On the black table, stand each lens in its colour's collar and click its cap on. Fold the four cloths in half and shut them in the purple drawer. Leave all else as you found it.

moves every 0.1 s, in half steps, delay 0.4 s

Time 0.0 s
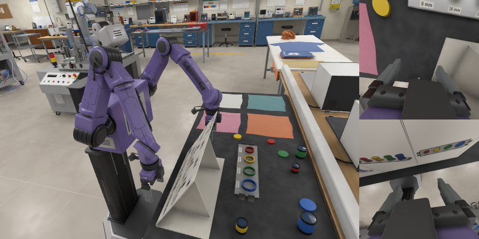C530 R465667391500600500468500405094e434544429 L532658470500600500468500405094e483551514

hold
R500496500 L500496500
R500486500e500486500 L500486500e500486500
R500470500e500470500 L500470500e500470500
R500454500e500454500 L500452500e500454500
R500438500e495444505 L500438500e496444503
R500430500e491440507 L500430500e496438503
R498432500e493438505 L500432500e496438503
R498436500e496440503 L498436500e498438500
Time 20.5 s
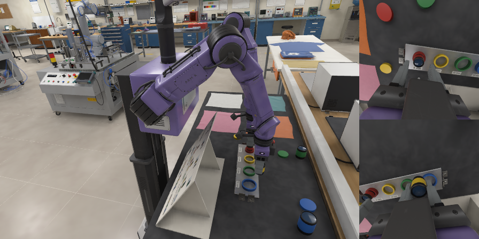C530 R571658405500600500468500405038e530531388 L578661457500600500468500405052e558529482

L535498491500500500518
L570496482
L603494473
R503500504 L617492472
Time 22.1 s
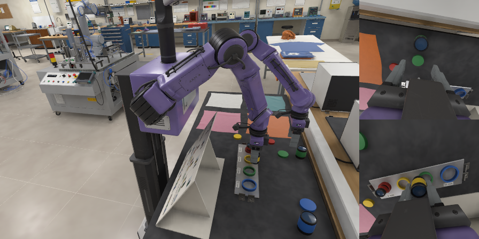C530 R572660425499600500468499405038e533535399 L625656444499600500468500405070e574548488

R497530525e514530502 L504528497
R496530513e512528502
R495524509e510520501
hold
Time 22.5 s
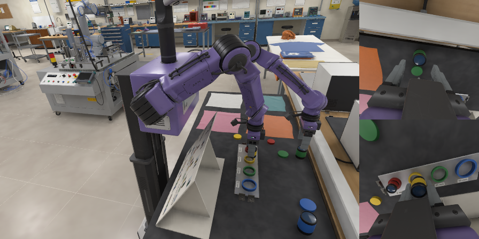C530 R573662436499600500468500405038e536540401 L633659442499600500468500405070e577559486

hold
hold
R500500500 L500500500
hold
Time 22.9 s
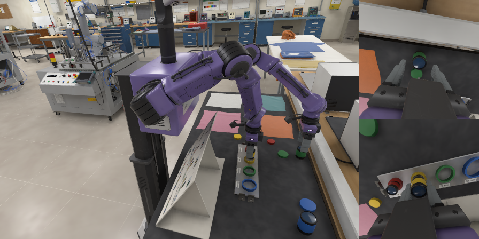C530 R572666439500600500468500405038e538544401 L634661442500600500468500405070e577562485

L500502500
R498502500 L500508500
R498504498e503506494 L500516500
R498508498e505510489 L500522500
R498508498e506514485 L500526500
R500510500e506514487 L502528500
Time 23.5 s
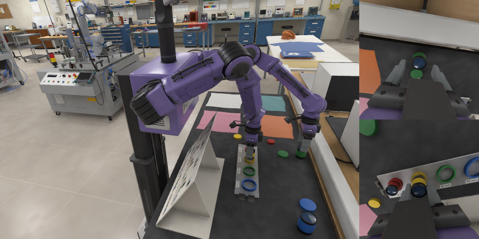C530 R572667439500600500468500405038e538545401 L634661442500600500468500405070e577562485

R500510500e506514487 L502528500
R500510502e507514489 L500528500
R498512500e506514487 L500528500
R500510500e506516487 L500528498
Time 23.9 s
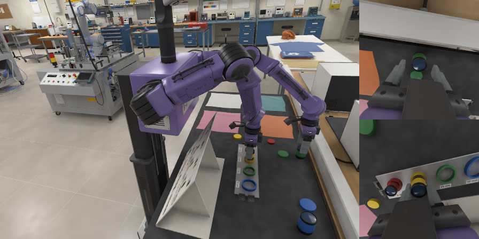C530 R572668439500600500468500405038e539546400 L634664442500600500468500405070e577565485

R500510500e506516487 L500528498
R500508500e505512489
Re503506494
L500504500
